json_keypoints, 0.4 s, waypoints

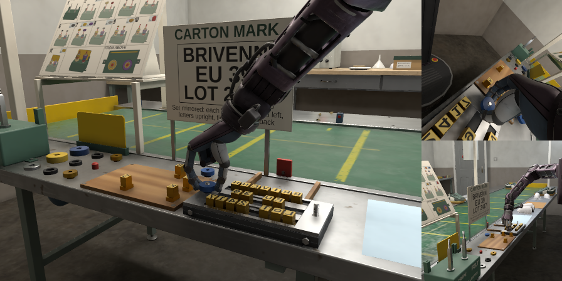R 415 -98 30, 0 1 -100, -14 99 1, 24, tips 14 19 105, 21 56 105, 5 56 106, -9 36 47, -18 35 43. Base. Camera -54 -371 242, 84 48 -24, 49 -87 -1
{"arm": {"points": [415.9, -98.8, 149.9, 418.4, -120.1, 29.8, 412.3, -76.1, 30.0], "thumb": [13.7, 19.1, 104.9], "index": [20.5, 55.6, 105.3], "middle": [5.3, 56.4, 105.8], "ring": [-8.9, 36.1, 46.7], "little": [-18.4, 35.3, 43.0]}, "base": [0.0, 0.0, 0.000]}

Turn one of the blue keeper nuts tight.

{"arm": {"points": [416.5, -99.0, 150.3, 437.8, -116.1, 30.2, 395.0, -81.0, 30.4], "thumb": [12.2, 15.4, 104.9], "index": [19.5, 63.5, 105.4], "middle": [5.3, 62.0, 105.8], "ring": [-8.8, 34.6, 51.3], "little": [-18.4, 34.3, 46.0]}, "base": [-0.1, 0.3, 0.000]}
